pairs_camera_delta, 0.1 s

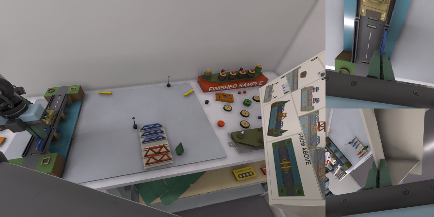R 461 -63 266, -48 46 75, 81 57 16, 3. L -419 90 520, 1 70 72, 98 -14 12, 3. Base. Head 15 46. Camera 1404, 0 -69 -72

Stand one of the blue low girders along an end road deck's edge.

R: position x=+0 y=+0 z=-1 rotation rx=+0.1 ry=-0.1 rz=+0.1 grip=+1 | L: position x=+0 y=+2 z=+3 rotation rx=+1.5 ry=+0.0 rz=+0.7 grip=+1 | base forward=+0 left=+0 turn_left=+0.0
